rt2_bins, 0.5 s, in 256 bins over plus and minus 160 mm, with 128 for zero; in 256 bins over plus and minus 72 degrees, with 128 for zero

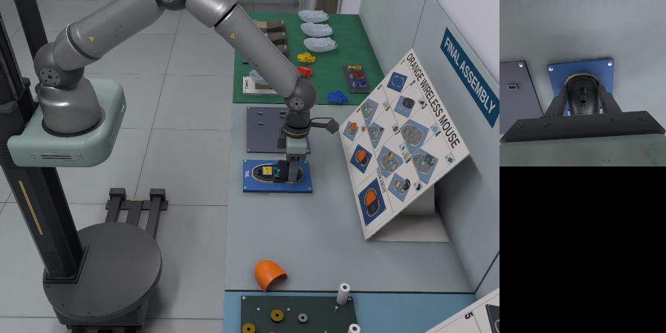R 626 -128 833, 0 0 -100, 0 -100 0, 55. Base. Camera 494 -1045 1648, 2 75 -66, 100 0 2

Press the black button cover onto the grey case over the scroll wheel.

0 128 128 137 128 128 128 140 128 128 128
